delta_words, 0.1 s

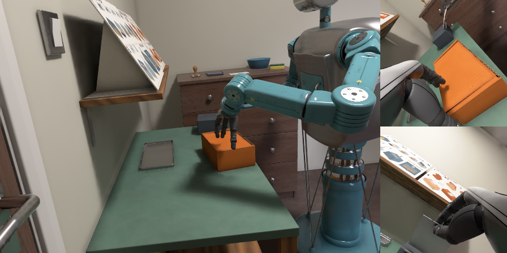R 178 302 1368, -89 41 -20, -42 -90 3, 0, tips 16 40 123, 21 51 125, 4 51 125. L 91 334 934, -9 99 5, 28 7 -96, 90, tips 15 7 124, 21 -96 127, 4 -100 126. Base. Camera 1205, -3 28 96, 100 9 0

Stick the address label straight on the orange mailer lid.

R up 5 near 43 ccw 2t501509497i499495498m500496498 L right 0 open 1t500500500i500496498m500499500 B500500500
